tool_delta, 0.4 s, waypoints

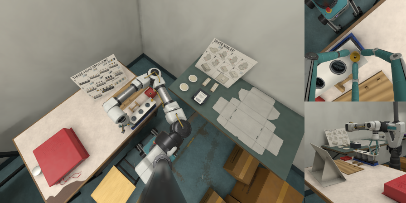R -200 861 135, 0 100 0, -93 0 38, 32, tips 0 -22 199, 19 12 199, -19 11 199. Base. Camera 987, 0 93 36, 100 0 0

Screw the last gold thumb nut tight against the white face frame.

R500500501500500387491t500505500i497498500m504498500 B500500500
